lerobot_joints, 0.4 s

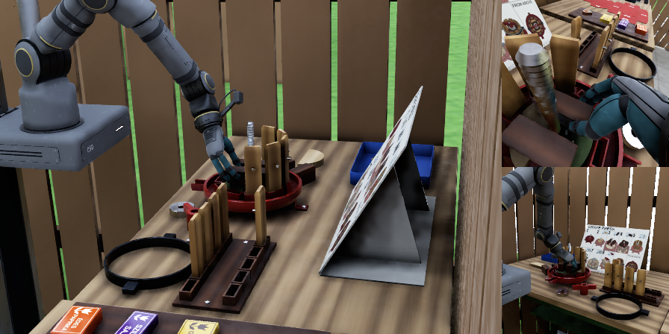R joints 23 44 36 116 83 -51 7, 516 -8 91, 50 17 -85, 0 -98 -20, 26, tips 13 20 104, 21 58 105, 6 59 105. Torso joints 576. Base. Camera 979 -1475 670, -26 90 -35, 96 27 -4
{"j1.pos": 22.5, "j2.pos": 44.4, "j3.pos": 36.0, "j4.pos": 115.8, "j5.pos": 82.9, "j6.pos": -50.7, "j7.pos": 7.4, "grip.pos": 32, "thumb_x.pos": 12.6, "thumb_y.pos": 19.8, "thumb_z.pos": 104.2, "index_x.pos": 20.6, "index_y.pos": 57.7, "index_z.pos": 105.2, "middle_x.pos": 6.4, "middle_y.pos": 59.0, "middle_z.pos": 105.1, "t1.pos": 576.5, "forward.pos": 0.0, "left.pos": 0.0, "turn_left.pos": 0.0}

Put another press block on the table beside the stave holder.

{"j1.pos": 29.8, "j2.pos": 30.1, "j3.pos": 39.6, "j4.pos": 128.2, "j5.pos": 86.4, "j6.pos": -45.0, "j7.pos": 6.0, "grip.pos": 14, "thumb_x.pos": 17.5, "thumb_y.pos": 57.1, "thumb_z.pos": 86.6, "index_x.pos": 17.5, "index_y.pos": 37.1, "index_z.pos": 97.3, "middle_x.pos": 4.5, "middle_y.pos": 38.2, "middle_z.pos": 96.1, "t1.pos": 576.5, "forward.pos": 0.1, "left.pos": 0.1, "turn_left.pos": 0.0}
